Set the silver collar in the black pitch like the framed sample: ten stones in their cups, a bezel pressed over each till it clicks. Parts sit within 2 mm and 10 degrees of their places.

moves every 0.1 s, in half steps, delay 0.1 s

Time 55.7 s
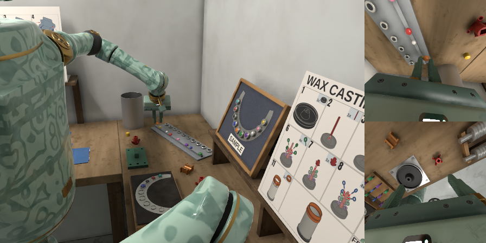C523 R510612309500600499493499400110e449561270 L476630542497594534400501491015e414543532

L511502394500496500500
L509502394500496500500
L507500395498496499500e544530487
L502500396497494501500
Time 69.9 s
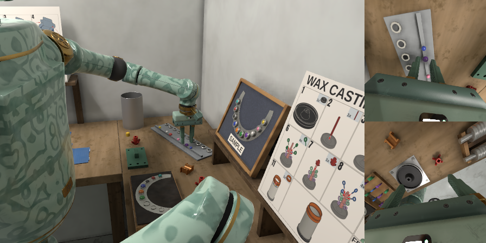C523 R510612309500600499493500400110e449561270 L507638511500600499403499476025e438565522

hold
hold
L500504500
L498510499
L498512499
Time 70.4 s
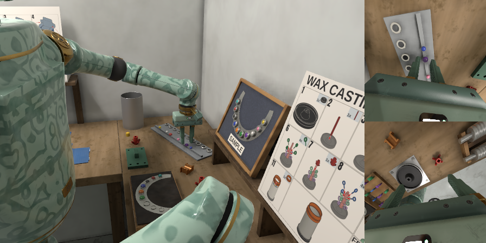C523 R510612309500600499493500400110e449561270 L507638511500600499403500476025e438565522

L500510500
L500506500
hold
L498500499
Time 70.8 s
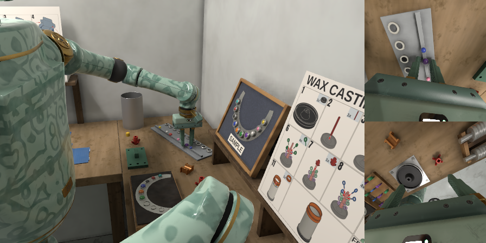C523 R510612309500600499493500400110e449561270 L507641511500600499403500476025e438566521

L498500499500500500488
hold
hold
hold
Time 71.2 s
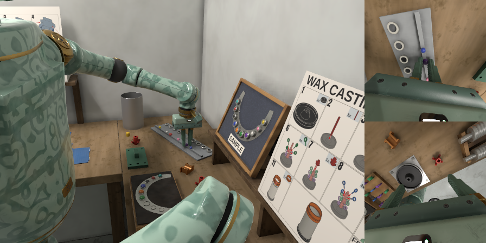C523 R510612309500600499493500400110e449561270 L507641511500600499403499476015e438566521

L500498500
L500492500
L500486500
L500478500
L500476500
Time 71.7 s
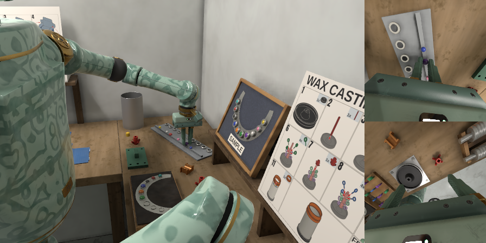C523 R510612309500600499493500400110e449561270 L507639511500600499403499476015e438566522

L498484499
hold
L500498500
hold
hold
